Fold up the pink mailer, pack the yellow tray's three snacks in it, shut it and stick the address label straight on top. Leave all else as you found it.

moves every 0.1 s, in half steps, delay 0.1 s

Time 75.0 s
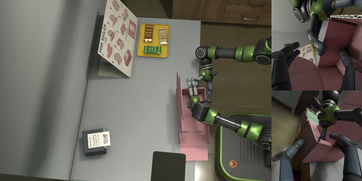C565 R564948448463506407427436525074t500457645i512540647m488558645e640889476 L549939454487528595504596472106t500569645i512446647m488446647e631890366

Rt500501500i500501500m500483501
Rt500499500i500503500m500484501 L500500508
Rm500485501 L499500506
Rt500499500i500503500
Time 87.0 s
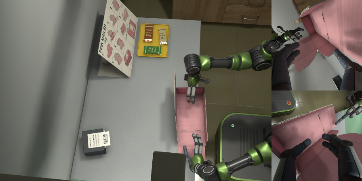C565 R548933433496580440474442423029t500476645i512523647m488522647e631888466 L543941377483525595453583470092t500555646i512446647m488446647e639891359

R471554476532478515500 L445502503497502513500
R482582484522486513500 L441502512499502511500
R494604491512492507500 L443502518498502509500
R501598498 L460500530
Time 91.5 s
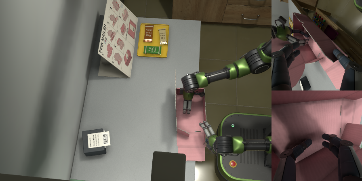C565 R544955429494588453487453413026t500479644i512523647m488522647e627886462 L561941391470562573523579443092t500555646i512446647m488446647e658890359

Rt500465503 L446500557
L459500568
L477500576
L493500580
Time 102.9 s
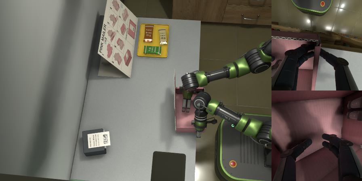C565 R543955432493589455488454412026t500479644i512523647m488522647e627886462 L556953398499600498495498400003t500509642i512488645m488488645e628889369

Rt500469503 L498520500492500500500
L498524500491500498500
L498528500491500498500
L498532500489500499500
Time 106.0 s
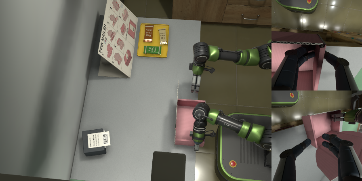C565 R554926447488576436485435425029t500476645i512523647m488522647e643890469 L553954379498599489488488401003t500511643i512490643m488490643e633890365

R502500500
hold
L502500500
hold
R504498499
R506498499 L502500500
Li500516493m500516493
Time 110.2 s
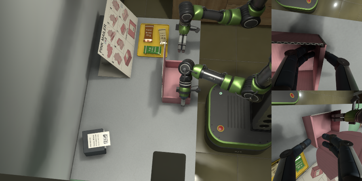C565 R541926508489576436486435425029t500476645i512523647m488522647e629890531 L539954441498599489489488401007t500513644i512489644m488489644e620890426

Lt500507500i500493501m500493501
Lt500508501i500492502m500492502
Lm500493502
Lt500504502i500495502
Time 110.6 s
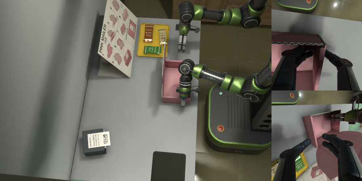C565 R541926508489576436486435425029t500476645i512523647m488522647e629890531 L539954440498599489489488401023t500521644i512481645m488481645e620890426

Lt500502501m500497501
hold
Lt500501500
Li500499500
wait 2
R492498520506500501500t500492500i500508500m500509500 L500488500516500498500
R483496539511500502500t500483500i500517500m500517500 L500480502530500495500
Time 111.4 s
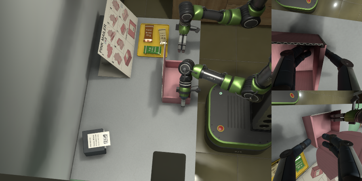C565 R541926508489576436486435425029t500476645i512523647m488522647e629890531 L539954441498599489489489401029t500524646i512478647m488478646e620891426

R474494555515500501500t500476500i500524500m500524500 L500472500544500494500
R471494560516500500500t500474500i500527500m500527500 L500468500548500493500
R471494560519500502500t500473500i500528500m500528500 L496460499548498495500
R471496560519500502500t500474500i500527500m500528500 L491454496548498495500
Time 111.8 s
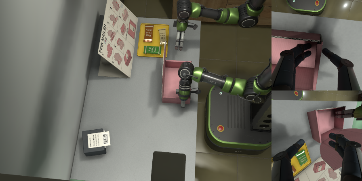C565 R537926516489581442486441420083t500449646i512549648m488549647e624889532 L539950441501599511489512401029t500524646i512477647m488478646e622891424

R467494559521500501500t500484500i500518499 L486446493549496497500
R465494560521500501500t500490499i500510499m500510499 L481440490549496497500
R460494557521500501500 L479438491549496497500
R459494553521500501500 L478442495549496497500
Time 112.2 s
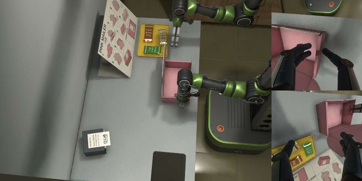C565 R531925526488587451486450414126t500428646i512572647m488572647e618888533 L537941441503593538492538408029t500524646i512477647m488478646e621891423

R454494550521500501500 L475454508549496497500
R452494548523498501500 L475468523549496497500
R449494545523498503500 L475480535549494497500
R449494543523500503500 L474490539547494497500
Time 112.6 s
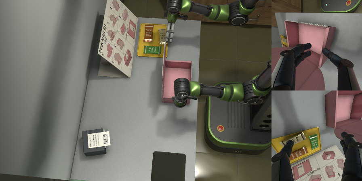C565 R524925535488592462487460409126t500426645i512573647m488573647e611886534 L533934443504579561495561421029t500524646i512477647m488478646e617890422

R448494541523500503500 L483508531534496498500
R446492542523500503500 L490526519520498499500
R446492542523500501500 L497538507
R446494542523500501500 L500542502
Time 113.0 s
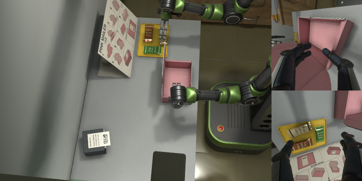C565 R515924542487596474488472405126t500426645i512573647m488573647e603883534 L530935448504566575497575434029t500524646i512477647m488478646e615890421

R448494541523500501500 L502532500
R446494540523500503500 Lt500507502
R444496540523500503500 L503520503502500500500t500512504
R442496541523498503500 L501510506t500516505
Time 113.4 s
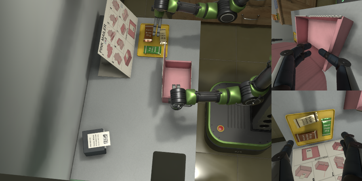C565 R506923549487598486488484402126t500426645i512573647m488573647e595879534 L529938447503567574497574433017t500512642i512477647m488478646e615890421

R444496542523498503500 L501474504505498497500t500519505
R448494539523500501500 L500436500507496496500t500521506
R461494528517500502500 L497426488517486492500t500520504
L494436473524476490500t500506501
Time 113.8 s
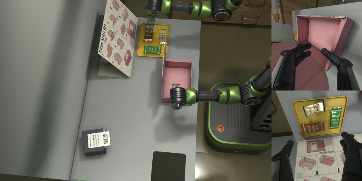C565 R497923556487599498488496401126t500426645i512573647m488573647e588874535 L529933448502565576499576435034t500529647i512477647m488478646e614890421

L493458463529470485500t500495499
L492470459533466484500t500491498
L490476459533466482500
L489480462533466482500t500496499
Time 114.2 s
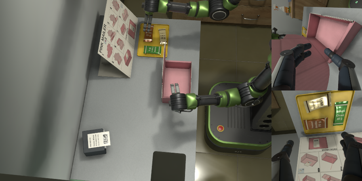C565 R495922557486599501489499401126t500426645i512573647m488573647e587874534 L527926443495555584513583446033t500528646i512477647m488478646e613890419

L487480462531466482500
L487478462531466484500
L489478462531466484500
L489478462533466484500
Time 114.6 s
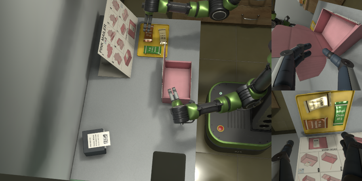C565 R495922557486599501489499401126t500426645i512573647m488573647e587874534 L525922436481538590532590469029t500524645i512477647m488478646e613889416

L489478462533466482500
L489478462533464482500
R502500501 L489478462531464482500
L489480463531464484500
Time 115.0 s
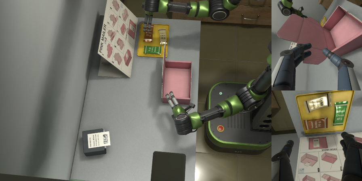C565 R495922557486599501489499401126t500426645i512573647m488573647e587874534 L522918430466524591545589493029t500524645i512477647m488478646e613889415

L489478463531466484500
L489478463533466484500
L489478463533466484500
L489478463533464482500
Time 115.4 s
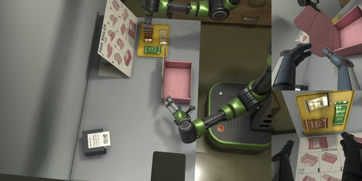C565 R495922557486599501489499401126t500426645i512573647m488573647e588874534 L520915425452514587551585514029t500524645i512477647m488478646e614890414

L490478465531464482500
L490478467531466484500
L494484477522476489500
hold
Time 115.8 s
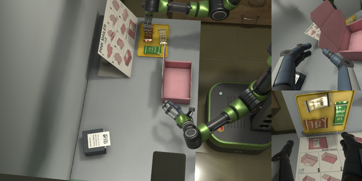C565 R495922557486599501489499401126t500426645i512573647m488573647e588874534 L517911418435504576553573542029t500524645i512477647m488478646e617890414

hold
hold
hold
L502498500
hold
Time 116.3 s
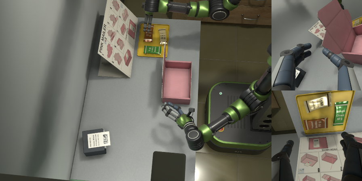C565 R495922557486599501489499401126t500426645i512573647m488573647e588874534 L517910417432503574553571546029t500524645i512477647m488478646e618890414

R502498501 L502496500
L502496501
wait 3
R502500501 L502500501
R502508501e496506501 L502508501e498510499
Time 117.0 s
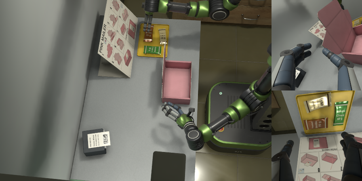C565 R495922557486599501489499401126t500426645i512573647m488573647e587874535 L517910417433503574553571546029t500524645i512477647m488478646e618890414

R502526501e496524501 L502526500e498526499
R502544500e496540501 L502544500e498542499
R502560500e496550501 L500558500e498552499
R502564500e496552501 L500564500e498554499
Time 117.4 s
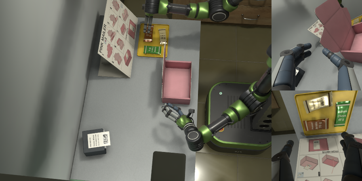C565 R495928557486599501489499401126t500426645i512573647m488573647e587879535 L517916417433503574553571546029t500524645i512477647m488478646e618895414

R502560501e496552501 L502560501e498554499
R502546501e496552501 L502546501e498554500
R502526501e496540501 L502526501e500544500
hold
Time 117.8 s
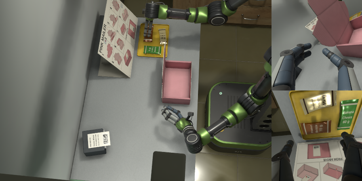C565 R495937557486599501489499401126t500426645i512573647m488573647e588886535 L517924417433503574553571546029t500524645i512477647m488478646e618902414

hold
hold
hold
R502518500499500494500t500508500i500493500m500493500 L502500500
R502536500500500490500t500512500i500488500m500488500
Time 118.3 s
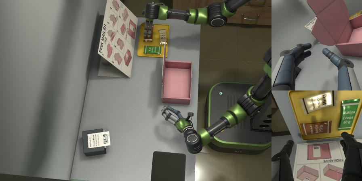C565 R495937557486599501489499401126t500427645i512573647m488572647e587889535 L517925417433503574553571546029t500524645i512477647m488478646e618905414

R501550498498500484500t500512500i500489500m500489500
R500552498498500484500t500511500i500490500m500489500
R500550498499500486500t500511500i500489500m500489500
R502544500499500488500t500512500i500489500m500489500
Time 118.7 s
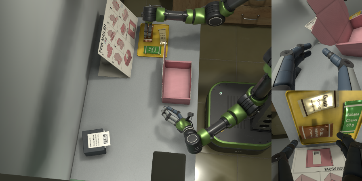C565 R495945557494600500489499401100t500442646i512559647m488558647e582885535 L517925417433503574553571546029t500524645i512477647m488478646e618905414

R502536500498500492500t500510500i500490500m500489500
R502528500499500494500t500503500i500498500m500498500
R502524500t500513500i500490500m500490500
R502522500499500496500t500501500i500500499m500500499
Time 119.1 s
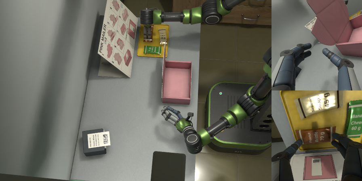C565 R495951557499600499488499401080t500452646i512549647m488548647e579882535 L517925417433503574553571546029t500524645i512477647m488478646e618905414

Rt500511499i500492499m500492499
Rt500496500i500501500m500501500
hold
Rt500494500i500502500
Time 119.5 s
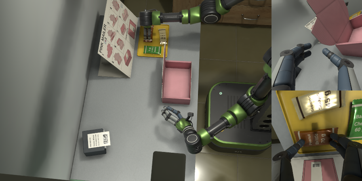C565 R495953557500600499488499401068t500458645i512544646m488543646e578881535 L517925417433503574553571546029t500524645i512477647m488478646e618905414

R502500501t500497500m500502500
Rt500499500
R502500501
R502502501m500501500
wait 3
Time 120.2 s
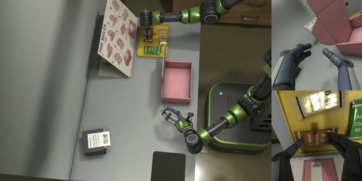C565 R495954557500600499488499401075t500453646i512546646m488546646e578881535 L517925417433503574553571546029t500524645i512477647m488478646e618905414

R502502500
R501504498
R501502494
R502502491t500501499
R501502487
R501502487t500502500
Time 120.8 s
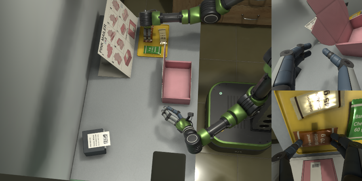C565 R495954556500600499488499401076t500453645i512545646m488546646e578881535 L517925417433503574553571546029t500524645i512477647m488478646e618905414

R501502485m500499500
R503502485
R503502485t500502500
Rt500503500i500499501
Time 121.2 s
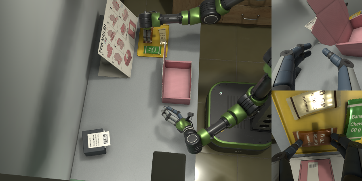C565 R495954553500600499488499401076t500452645i512545646m488546646e577881534 L517925417433503574553571546029t500524645i512477647m488478646e618905414

R503502493
hold
hold
Rt500503501
Ri500501500
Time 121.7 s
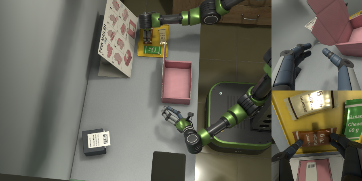C565 R495954553500600499488499401074t500453645i512545647m488545647e577881533 L517925417433503574553571546029t500524645i512477647m488478646e618905414

hold
R504500499500500502500t500498500i500505500m500504500
R504474499500498508500t500488500i500515499m500513500
R506442499500498516500t500479500i500522499m500520500
R506412501501498522500t500470498i500525499m500521500
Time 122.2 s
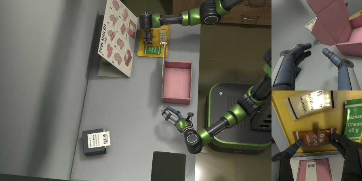C565 R495952552498600500489500401089t500447646i512553647m488553647e580884533 L517925417433503574553571546029t500524645i512477647m488478646e618905414

R508406500502500524500t500481499i500517500 L504498501
R506428501i500508500m500510500
Rm500505500
Rt500501500
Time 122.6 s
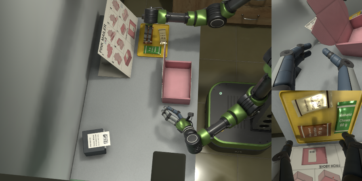C565 R495939552487599500489499401126t500424645i512575647m488573647e587889533 L517925417433502574553571546029t500524645i512477647m488478646e618905414

hold
R502498500
hold
R502520501501500494500t500503501i500498500m500498500
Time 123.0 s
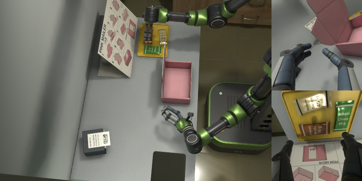C565 R495938552486599501489499401126t500425645i512574647m488574647e587889533 L517925417433503574553571546029t500524645i512477647m488478646e618905414

R497560505498500484500t500509503i500493502m500493502
R493586506499500478500t500504502i500498501m500498501
R495588505497500480500t500509503i500493502m500494502
R499574502499500486500t500499500i500500499m500500499
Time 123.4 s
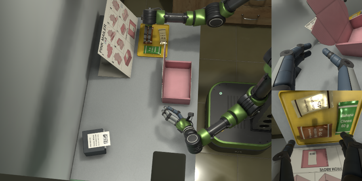C565 R494947553495600500489500401123t500431647i512571648m488570648e580883533 L517925417433503574553571546029t500524645i512477647m488478646e618905414

R502562501t500506501i500495501m500495501
R504546501499500496500t500511502i500492502m500492502
R504528501t500496498i500503499m500503499
Rt500493497i500505498m500505498
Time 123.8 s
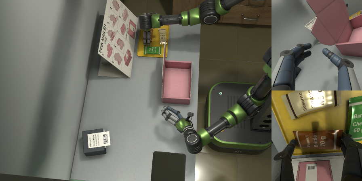C565 R494956553500600500489500401114t500435648i512566649m488566649e576879533 L517925417433503574553571546029t500524645i512477647m488478646e618905414

Rt500492497
Rt500494497i500504498m500504498
Rt500495498
Rt500502499i500497499m500497499
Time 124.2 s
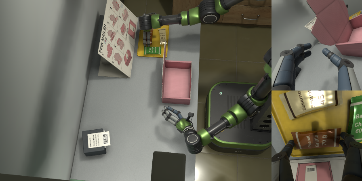C565 R494957553500600499489499401126t500428645i512571646m488571646e576879534 L517925417433503574553571546029t500524645i512477647m488478646e618905414

Rt500513500i500487500m500487500
R504508501t500514501i500486501m500486501
R504508501t500515501i500484501m500484501
Rt500507503i500494503m500494503
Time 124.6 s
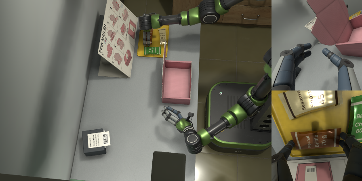C565 R494957553500600499489499401119t500431643i512567644m488567644e576879534 L517925417433503574553571546029t500524645i512477647m488478646e618905414

Rt500513504i500490503m500490503
Rt500520505i500486504m500486504
Ri500485503m500485503
Rt500521503i500483503m500483503
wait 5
R506504501 L500494502
R506492501e500482498 L500480502e498482499
R504472501e500464500 L500462502e498464500
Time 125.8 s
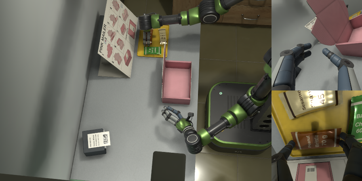C565 R494957553500600499489499401118t500432644i512567645m488567645e576879534 L517925417433503574553571546029t500524645i512477647m488478646e618905414

R504450501e500450500 L502444501e500450500
R502432501e502446500 L504434501e500444500
R504434501e500444500 L504436501e498444499
R504442499e496440501 L504444501e498444499
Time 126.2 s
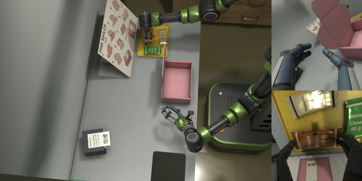C565 R494952553500600499489499401118t500433644i512567645m488567645e576874533 L517918417432503574553571546029t500524645i512477647m488478646e618899414

R502458500e492438500 L502460501e496446499
hold
hold
hold
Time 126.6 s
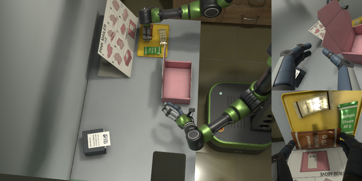C565 R494944553500600499489499401118t500433644i512567645m488567645e576864533 L517910417433503574553571546029t500524645i512477647m488478646e618890414

R502496501
hold
hold
R505464488500500510500
R509430477501500520500 L502498500
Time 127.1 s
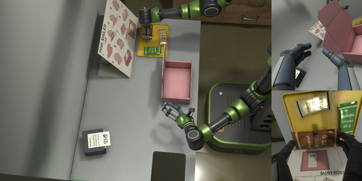C565 R494943553499600499489499401118t500433644i512567645m488567645e577865533 L517910417433503574553571546029t500524645i512477647m488478646e618890414

R532412462500500525500
R566420449496500526500
R601444441491500521500
R623468438488500517500
